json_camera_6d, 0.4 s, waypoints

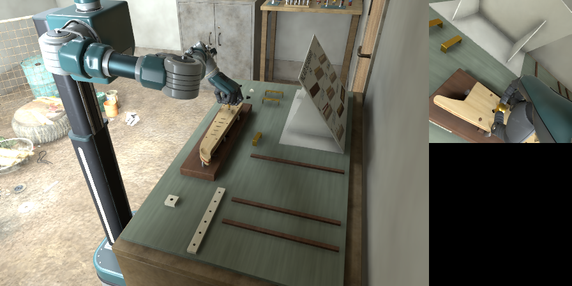R 55 -138 1228, 4 81 59, 94 17 -29, 5, tips 18 33 106, 18 61 108, 6 45 63, -10 42 56, -22 41 51. Base. Camera 700, -4 -81 -59
{"arm": {"position": [0.055, -0.138, 1.228], "rotation": [0.337, -0.565, 0.753, 0.941, 0.169, -0.294], "gripper": 0.005, "thumb": [0.018, 0.033, 0.106], "index": [0.018, 0.061, 0.108], "middle": [0.006, 0.045, 0.063], "ring": [-0.010, 0.042, 0.056], "little": [-0.022, 0.041, 0.051]}, "base": [0.000, 0.000, 0.000]}

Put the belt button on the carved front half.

{"arm": {"position": [0.054, -0.136, 1.229], "rotation": [0.336, -0.569, 0.751, 0.941, 0.168, -0.294], "gripper": 0.000, "thumb": [0.018, 0.036, 0.104], "index": [0.019, 0.057, 0.106], "middle": [0.006, 0.044, 0.064], "ring": [-0.010, 0.042, 0.056], "little": [-0.021, 0.041, 0.052]}, "base": [0.000, 0.000, 0.000]}
